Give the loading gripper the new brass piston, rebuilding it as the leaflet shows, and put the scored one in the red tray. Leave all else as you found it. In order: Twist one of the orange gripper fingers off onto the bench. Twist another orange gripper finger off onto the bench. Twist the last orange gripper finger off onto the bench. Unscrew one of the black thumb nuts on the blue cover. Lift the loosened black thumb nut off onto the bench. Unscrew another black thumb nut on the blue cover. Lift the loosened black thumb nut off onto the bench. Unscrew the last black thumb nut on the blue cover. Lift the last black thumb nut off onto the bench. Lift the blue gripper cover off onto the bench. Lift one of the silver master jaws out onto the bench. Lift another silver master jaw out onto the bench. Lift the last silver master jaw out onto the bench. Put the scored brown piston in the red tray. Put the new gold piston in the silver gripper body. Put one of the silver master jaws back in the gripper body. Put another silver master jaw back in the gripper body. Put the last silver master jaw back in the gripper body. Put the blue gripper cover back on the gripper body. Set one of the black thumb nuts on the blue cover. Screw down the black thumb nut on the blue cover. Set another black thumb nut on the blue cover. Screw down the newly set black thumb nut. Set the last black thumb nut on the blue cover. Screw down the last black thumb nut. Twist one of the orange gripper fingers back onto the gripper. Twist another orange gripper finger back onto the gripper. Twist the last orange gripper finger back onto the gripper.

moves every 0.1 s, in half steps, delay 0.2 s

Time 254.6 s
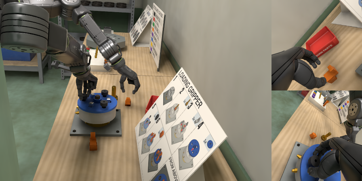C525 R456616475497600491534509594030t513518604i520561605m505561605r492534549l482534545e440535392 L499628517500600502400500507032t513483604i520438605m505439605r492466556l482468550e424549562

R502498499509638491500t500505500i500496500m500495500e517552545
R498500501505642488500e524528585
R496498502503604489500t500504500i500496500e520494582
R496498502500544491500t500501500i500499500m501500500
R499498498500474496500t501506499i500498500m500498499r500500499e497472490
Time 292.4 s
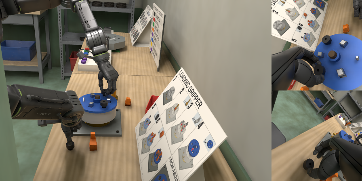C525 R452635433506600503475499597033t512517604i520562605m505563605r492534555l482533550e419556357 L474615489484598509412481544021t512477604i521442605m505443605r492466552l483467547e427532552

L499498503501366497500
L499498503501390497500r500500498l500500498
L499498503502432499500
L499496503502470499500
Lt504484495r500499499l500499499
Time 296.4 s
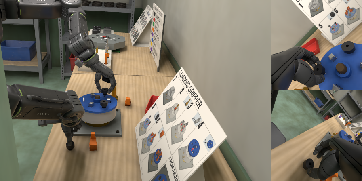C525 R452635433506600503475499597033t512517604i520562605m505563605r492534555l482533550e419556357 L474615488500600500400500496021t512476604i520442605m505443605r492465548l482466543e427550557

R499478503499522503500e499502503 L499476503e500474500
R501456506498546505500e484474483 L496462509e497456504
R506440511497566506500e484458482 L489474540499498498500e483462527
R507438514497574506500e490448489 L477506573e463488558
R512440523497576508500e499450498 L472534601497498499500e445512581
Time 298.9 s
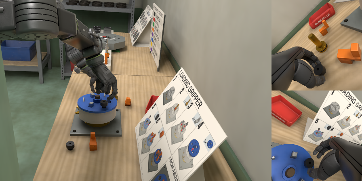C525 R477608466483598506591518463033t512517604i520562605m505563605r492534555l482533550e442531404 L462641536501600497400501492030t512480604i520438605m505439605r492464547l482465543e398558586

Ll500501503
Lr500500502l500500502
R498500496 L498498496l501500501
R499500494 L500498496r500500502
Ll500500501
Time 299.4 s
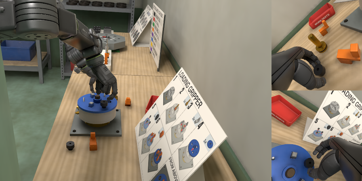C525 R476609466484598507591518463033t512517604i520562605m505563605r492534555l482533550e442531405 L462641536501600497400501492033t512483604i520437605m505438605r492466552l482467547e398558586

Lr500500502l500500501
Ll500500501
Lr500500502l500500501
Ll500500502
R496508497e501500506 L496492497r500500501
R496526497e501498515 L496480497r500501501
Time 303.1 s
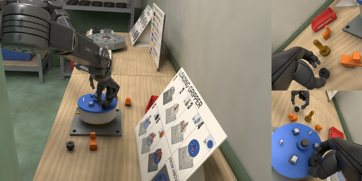C525 R476616466487598486568519571029t513519604i520561605m506560605r492534548l482533543e440536392 L462635536501600497400501492033t512483604i520437605m505438605r492467556l482467550e396555587

R500498496501646497500t500505500i500496500r500500507l501500507e515502558
R500498496498648496500
R499498498498596496500e509490556
R498498501499502498500i499500500m500498500
R498498501499416498500t502509498i499498500m500495499r500500499l500500499e491488466
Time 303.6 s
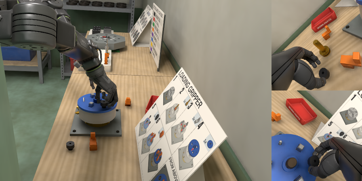C525 R476616466482598504596518479026t512521605i520558605m506560605r492534555l482533550e443536402 L462635536501600497400501492033t512483604i520437605m505438605r492467556l482467550e396555587

R497498499499368498500t503513497i499496499m499494498r500500497l500500498
R496498497499356498500t502513496i500495499m499494498e487496450
R497498499502356499500i500494498l500500498
R498498501502360499500t498513496i499492498m500493498r500500498l501500498
R498496501502364499500i499492498r500500498
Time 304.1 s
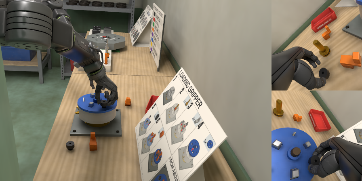C525 R476616466484598491587518547022t515524604i520558605m505558605r492534553l482533548e441534396 L462634535501600497400501492033t512483604i520437605m505438605r492467556l482467550e396555587

R498496501502364499500r500500498l500500498
R497496499503358501500t498513496r500500498l500500498
R496498500503354501500
R495498498504350503500t497513496r500501498l500500498e516556552
R495498498504360503500
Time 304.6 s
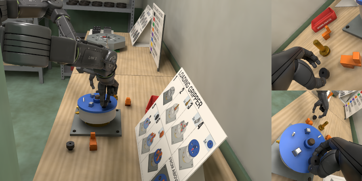C525 R476616466502598481494519598022t514523604i520557605m505558605r492533550l482533545e441547392 L462634536501600497400501492033t512483604i520437605m505438605r492467556l482467550e396555587

R496496500504402503500
R496496500503450501500
Rt498514496i499494499r499501499l500501499
hold
hold
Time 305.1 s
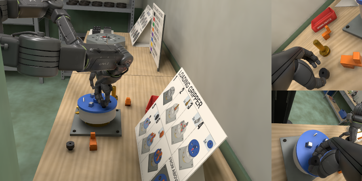C525 R476616466511599487436517575022t513523604i520557605m505557605r492535548l482533544e443552400 L463635535501600497400501492033t512483604i520437605m505438605r492467556l482467550e396555587

R501498502500548500500t499510498i500496499m500496499e497486481
R501498502500598500500t500503500i500499500m500499500
R503498501500636500500t501500500i500501500m500501500e485450445
R502498499500646500500t500499500i499502500m500502500
R502498499502642499500t500498500i499502500m500502500
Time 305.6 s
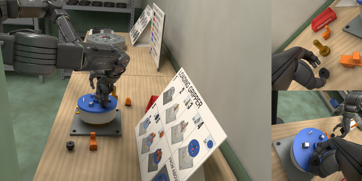C525 R476616466507598483464518592023t513522605i520557605m505558605r491535547l482534543e443550396 L462634536501600497400501492033t512483604i520437605m505438605r492467556l482467550e396555587

R502498499503636501500m500502500
R497498499503632501500i500501500m500501500e496448509
R496496497503632501500e501482511
R498498496502638499500i500500499m500499500r500500501l500499501
R503498496501644497500t500499500i500500499m500499500l501498502
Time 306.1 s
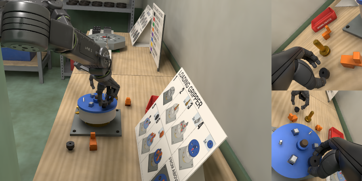C525 R476616466488598485560519578028t513520605i520560605m505560605r491535547l482534543e440535393 L462634536501600497400501492033t512483604i520437605m505438605r492467556l482467550e396555587

R503498496501648497500t500504500i500495500m501495500r500499508l500499507e515502558
R500498496499650498500i500497501
R498498496499596498500i500497501r500499506l500500505
R497498499497502499500t501504499i500501500m500499500
R497500499497416499500t502510498i500498499m499496499r500500499l501500499e493500465
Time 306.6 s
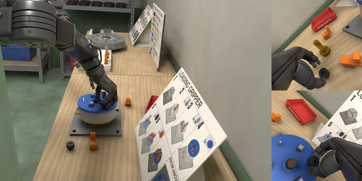C525 R477616466482598504597518485025t512520605i520558606m506557605r491534555l482533549e442535400 L462635536501600497400501492033t512483604i520437605m505438605r492467556l482467550e396555587

R497500499500370500500t502515496i499495498m499494497r500500497l501500498
R497498499500358500500t501515495i499494498m500492497e487498450
R497498499502358499500t499515495i499493498m500492497r500500498l501500498
R498498501502362499500m500491497r500500498l501500498
R497498499502364499500t498514496r500500498
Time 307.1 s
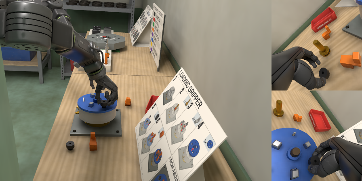C525 R476616466485598489581518556022t515523604i520557605m505557605r492534553l483533548e440535394 L462634535501600497400501492033t512483604i520437605m505438605r492467556l482467550e396555587

R497498499502364499500r500500498l500500498
R496498497503358501500
R496498497503354501500r500500498l500500498e511572526
R496498497504350503500
R496498497504372503500t498510497i500495499m500494498
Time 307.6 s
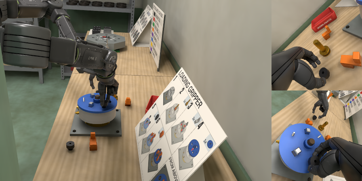C525 R476616466500598481504519598022t514523604i520557605m505557605r492534551l482533546e441544390 L462634536501600497400501492033t512483604i520437605m505438605r492467556l482467550e396555587

R497498499501458502500t499503500i500498500m500498500r500500501l500500501e505514522
R500498500501552502500t500499500i500501500m500501500
R500498500500620500500t500499500m500501500e487458455
R501498497501642502500t500498500i499502500m500502500
R499496498503644501500i499501500m500502500
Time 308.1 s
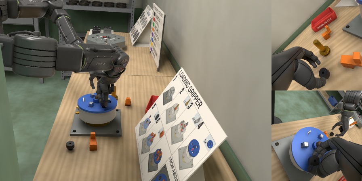C525 R477616466507598483467518593024t514521605i520558605m505558605r492533550l482533546e442551396 L462635536501600497400501492033t512483604i520437605m505438605r492467556l482467550e396555587

R499496498503640501500i500501500
R497498499503638501500e497444511
R497498499502640499500t500499500
R499498498502644499500t499498500i500499500r500500502l500500501
R501498497501646497500t498502500m500498500r500500505l500500504
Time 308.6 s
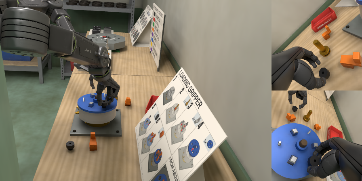C525 R476616466488598486564518575028t514520605i520560605m505560605r492533551l482533546e440537391 L462635536501600497400501492033t512483604i520437605m505438605r492467556l482467550e396555587

R500498496501648497500t498504500i500496500m500495500e515504558
R499498494499644498500i500496500e515502571
R498498496499570498500t500504499i500499500m500499499e507492544
R498498501497474499500t502510497i499498499m500497498r500501498l500500499
R496498502498396501500t503516496i499495499m500495498r500500497l501500498e490492460
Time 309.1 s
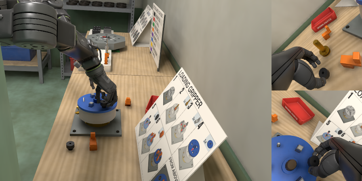C525 R477616466483598505596517478024t511520605i520557605m505557605r492533555l482533550e443535402 L462635536501600497400501492033t512483604i520437605m505438605r492467556l482467550e396555587

R497498499500362500500t503515496i499495499m500494498
R497498499502358499500i499494499m500493498r500500498l501501498e487500450
R498498501502360499500t500514496i499493498r500500498l501500498
R496498502502364499500m500493498r500500498
R496498502502364499500r500500498l500500498
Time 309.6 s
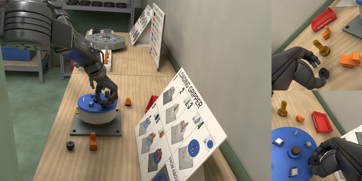C525 R476616466486598489577518561022t514523604i520558605m505557605r492534552l483533547e440534393 L462634535501600497400501492033t512483604i520437605m505438605r492467556l482467550e396555587

R496498500502364499500
R496498500503358501500r500500498l500500498
R495498498501354502500e515574537
R495498498501350502500e519548562
R495498498501372502500t499513496r500501498l500501499
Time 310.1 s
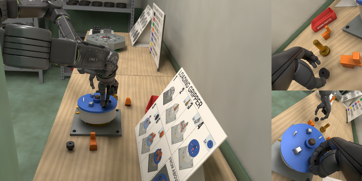C525 R477616466501598482498518598022t514523604i520557605m505557605r492534550l482533545e441545390 L462634536501600497400501492033t512483604i520437605m505438605r492467556l482467550e396555587

R495496498501420502500
R495498498501464502500
R496498497
Rt498511497i499494499m500495498r499501499l500501499
Rt498509498i500496500m500496499
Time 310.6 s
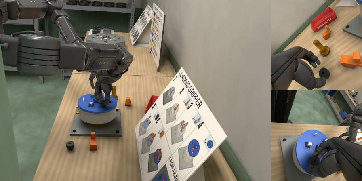C525 R476616466512599488436517575022t513523604i520557605m505557605r492534548l482534543e443552400 L462635536501600497400501492033t512483604i520437605m505438605r492467556l482467550e396556587

R497498499498522501500t499505499i500497500m500497500
R500498500498570501500t500501500i500500499m500499500r501499501l500499501
R500498500500614500500t501500500i500501500m500501500l500499501e486468448
R502498499500640500500t501499500i499502500
R501498497502644499500t501498500i499502500m500502500
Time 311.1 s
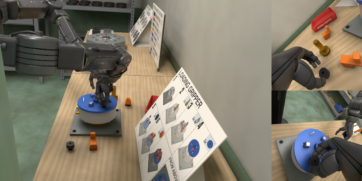C525 R477616466507598483463518591024t512522605i520558605m505558605r492534548l482534543e442550395 L462635536501600497400501492033t512483604i520437605m505438605r492467556l482467550e396556587

R499498498502640499500m500502500e488412495
R497498499504632498500i500501500e491414514
R497498499503628501500i500501500e497452515
R499498498503630501500t500498500i501500500r500500502l501499502e502486517
R501498497502636499500r499501504l501499504
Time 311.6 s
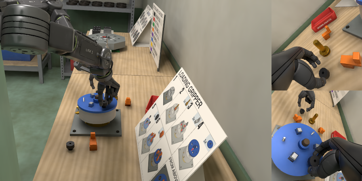C525 R476616466491598484551518584028t513520605i520560605m505560605r493534548l482534543e440536392 L462634536501600497400501492033t512483604i520437605m505438605r492467556l482467550e396556587

R502498495501642497500t500502500i500499500m501498500r499500507l500499506
R500498496501648497500t500505500i500496500m501495500l500500505e514500561
R498498496499644498500
R499498498497570499500t500501500i500496500
R498498501497474499500t501506499i499499500m499498499e499504489
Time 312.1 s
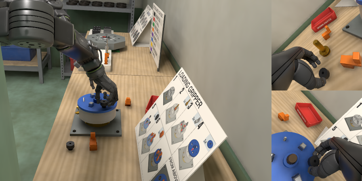C525 R477616466482598503598518489025t512521605i520558605m506558606r492534555l482533550e442534401 L462634536501600497400501492033t512483604i520437605m505438605r492467556l482467550e396556587

R497498499497394499500t502512497i499498499m499495498r500500498l500500498e490498451
R495498498500362500500t503517495i499495498m499493497
R497498499502356499500t501515495r500500497l501500498e488504447
R498498501502360499500t499515496i499493498m500492497l501500498
R498498501502364499500t499513496r500500498
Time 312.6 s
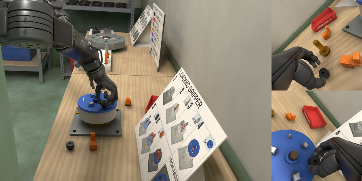C525 R476616466483598493592518534022t514523604i520558605m504557605r492534554l482533548e441534397 L462634535501600497400501492033t512483604i520437605m505438605r492467556l482467550e396556587

R498496501502366499500t498514496r500500498l500500498
R497498499503362501500i499493499r500500498l500500498
R496498500503358501500
R495498498503354501500r500500498l500500498
R495498498503350501500e516552557
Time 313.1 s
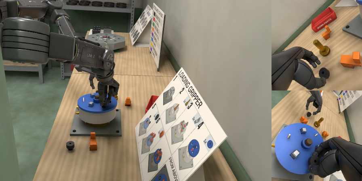C525 R476616466499598481509519598021t514523604i520557605m505557605r492534550l482533545e441546390 L462634536501600497400501492033t512483604i520437605m505438605r492467556l482467550e396556587

R495498498502394504500t499508498i500496499m500496499
R497498499502488504500t500501500i500499500m500499500r500500501l500500501
R500498500501578502500t500499500i500501500m500501500
R501498497500630500500t500499500i500502500m500502500e487458455
R501498497500642500500t500498500i499502500m500503500
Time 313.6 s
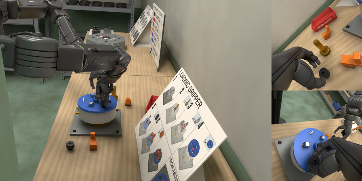C525 R477616466507598483464518591024t514522605i520558605m504557605r492534550l482533545e442551395 L463635536501600497400501492033t512483604i520437605m505438605r492467556l482467550e396555587

R499496498503642501500i499502500
R497496499503638501500
R497498499503638501500e498448517
R499498498502640499500t500498500i500499500r500500502l500500501
R501498497501644497500t499498500r500500503l501499502
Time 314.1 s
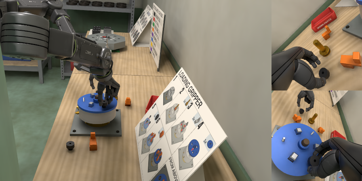C525 R476616466490598484553518583028t514520605i519561605m505560605r492534550l482533545e440539390 L462635536501600497400501492033t512483604i520437605m505438605r492467556l482467550e396556587

R503498496501648497500t499504500i501497500m501496500r500500505l500500505e513494554
R500498496501650497500i501495500m501495500l500500504
R498498496499628498500t500506499i500498499m501498499r500500502
R497498499499542498500t501510497i499496499m500497498r500500499l500501499e505502522
R498500501497448499500t502516495i499494498m499494497r500500497l501500498
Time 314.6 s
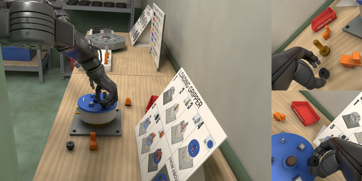C525 R477616466483598504597518485024t512521605i520557605m506557606r492534555l482533550e442536401 L462635536501600497400501492033t512483604i520437605m505438605r492467556l482467550e396556587

R498498501498382501500e489498449
R497498499500358500500t502514496m500493498r500500498l501500498
R497498499500354500500r500500498l500500498e488506452
R496498502502356499500i499494499r500500498
R496498502502360499500t500513497r500500498l500500498
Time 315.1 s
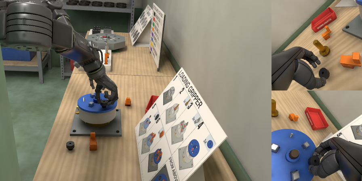C525 R476616466484598491585518549022t514523604i520557605m505557605r492534552l483533547e440536394 L462634535501600497400501492033t512483604i520437605m505438605r492467556l482467550e396556587

R496498500502362499500
R496498500503360501500t499513496m500494498r500500498l500501498
R495498498503356501500
R495498498503352501500e517560545
R495498498503354501500r500501499l500501498
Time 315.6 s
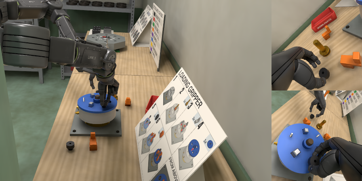C525 R476616466500598482500518598022t514523604i520557605m505557605r492534549l482534545e441548391 L462634536501600497400501492033t512483604i520437605m505438605r492467556l482467550e396556587

R495498498501390502500
R495498498501438502500
Rr499501499
R497498499t499511497m500495498
R497498499t498509498i499496499m500496499
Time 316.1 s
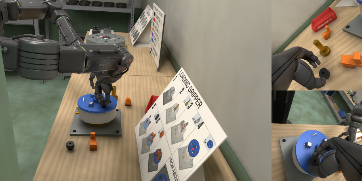C525 R476616466511599488436516575022t513523604i520557605m505557605r492535548l482535543e443554399 L463635536501600497400501492033t512483604i520437605m505438605r492467556l482467550e396556588

R497498499499502498500t499507498i500497499m500497499r500501499
R499498498499540498500t500503500i500499500m500499500
R500498500497588499500t501500500i500501500m500501500r500499500e491480457
R502498499498628501500t500499500r500499501
R502498499500644500500t501499500i500502500m500502500e484444452
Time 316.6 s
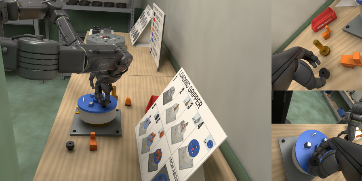C525 R476616466510598486445517582023t512521604i520557605m505557605r492536547l482535543e443554398 L462635536501600497400501492033t512483604i520437605m505438605r492467556l482467550e396556588

R501498497502644499500t501499500i500502500m500502500
R499498498504640498500
R499498498504638498500e494440505
R499498498502638499500t500499500r500500502l500500501
R499498498502642499500t500498500r500500503l500499503
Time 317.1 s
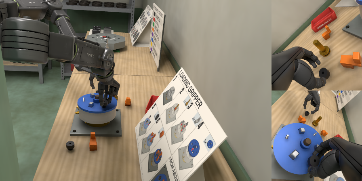C525 R477616466491598484551518584028t513520604i520560605m505560605r492535548l482535543e440539390 L462634536501600497400501492033t512483604i520437605m505438605r492467556l482467550e395557588

R500498496502646499500l501498504
R500498496501648497500t500504500i500495500m500496500r500499506l501498506
R500498496499648498500e516502569
R498498496499596498500t500502500i500498500m500498500e510492558
R497498499499502498500t500504499i499499499r500500501
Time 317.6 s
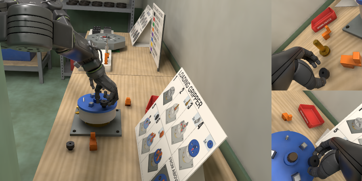C525 R477616466482598502598518495024t513521605i520558605m505557605r492534554l482532549e442536399 L462635536501600497400501492033t512483604i520437605m505438605r492467556l482467550e396556588

R498498501497416499500t502510498i499497499m500497499r500500498l500501499e492492468
R497498499497368499500t502512497i499495499m500495498l500500498
R497498499500356500500t501513497i499495499m500494498r500500497e488506447
R497498499502354499500i499494499l501500498
R498498501502356499500t499513496i499492498m500492497r500500498l501501498
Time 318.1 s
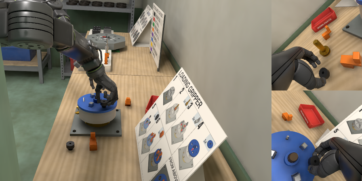C525 R476616466483598493591518538022t515523604i520557605m505557605r492534553l482533548e440535395 L462634535501600497400501492033t512483604i520437605m505438605r492467556l482467550e396556588

R498498501502358499500r500500498
R497498499502358499500t498513496r500500498l500500498
R497498499503354501500
R496498497503352501500m500494498r500500498l500500498e515572533
R495498498504350503500e519546558
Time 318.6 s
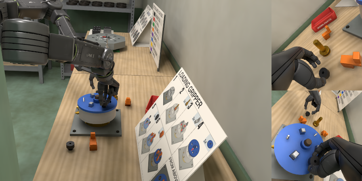C525 R476616466497598481522519596021t514523604i520557605m505556605r492534550l483533546e440542390 L462634536501600497400501492033t512483604i520437605m505438605r492467556l482467550e396556588

R495498498504386503500t499508498i499496499m500496499
R497498499501476502500t500501500i500499500m500499500r500500501l500500501
R500498500501568502500t500499500i500501500m500501500e494482476
R502498499500626500500t500499500i500502500
R501498497502644499500t500498500i500502500m500502500e485434463
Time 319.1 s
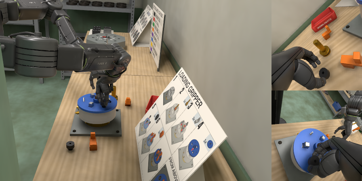C525 R477616466507598483462518591024t515521604i520558605m504557605r492533550l482533545e442551395 L463635536501600497400501492033t512483604i520437605m505438605r492467556l482467550e396556588

R499498498502642499500m500502500e486416487
R497498499503638501500
R497498499503634501500e496452514
R499498498503636501500t499499500r500500502l500500501e502486517
R501498497502640499500l500500502
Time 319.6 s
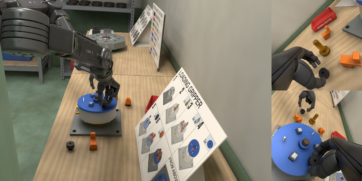C525 R476616466489598485559519579028t514520604i520560605m504560605r492533550l482533545e440535392 L462635536501600497400501492033t512483604i520437605m505438605r492467556l482467550e396556588

R502498495501646497500t498502500i499498500m501499500r500500505l500499505
R500498496501648497500t499504500i499495500m501496500e515500562
R498496496499640498500
R499496498499562498500i500499500m500499500
R498498501497466499500t501509498i500498499m500499499r500501499l501501499e498502488
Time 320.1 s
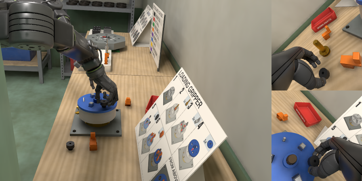C525 R477616466482598503598518488024t512520605i520557606m505558605r492533555l482532550e442535401 L462634536501600497400501492033t512483604i520437605m505438605r492467556l482467550e396556588

R497500499497390499500t502514496i499495498m500496498r500500497l501500498
R496500497500360500500t502515496i499494498m500495498e487500446
R496498497500354500500t501515496i499493499m500493498l501500498
R497498499502356499500t499514496i499492498r500500498l501500498
R497498499502358499500t498513496r500500498
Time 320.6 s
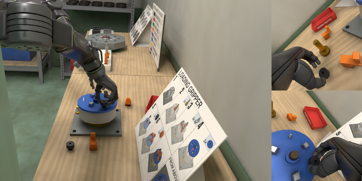C525 R476616466484598491587518546022t515523604i520557605m505558605r492533553l483533548e440535394 L462634535501600497400501492033t512483604i520437605m505438605r492467556l482467550e396556588

R497498499502358499500r500500498l500500498
R497498499503356501500r500500498l500500498
R496498497503354501500
R496498497504350503500t498514496r500500498l500500498e515566542
R496498497502352504500
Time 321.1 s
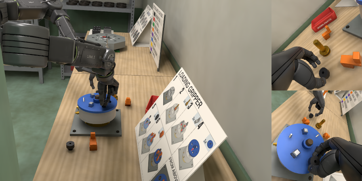C525 R476615466500598481503519598022t515523604i520557605m506557605r492533550l483533545e441547390 L462634536501600497400501492033t512483604i520437605m505438605r492467556l482467550e396556588

R496498497502384504500
R497498499501432502500
Rt497513496r499501499l500501499
hold
hold
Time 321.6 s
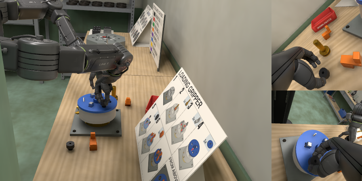C525 R476615466512598487436518575022t515523604i520557605m506558605r492533548l482533544e443554399 L462635536501600497400501492033t512483604i520437605m505438605r492467556l482467550e396556587

R500498500501550502500t497512497i500493499l500501500e494490476 Le504500498
R500498500500600500500t499505498i500497499m500497499
R502498499500638500500t501500500i500501500m500501500l500499500e485460442
R502498499503646501500t501499500i499502500l500499500
R502498499504644500500t501498500i499502500m500502500e487426475
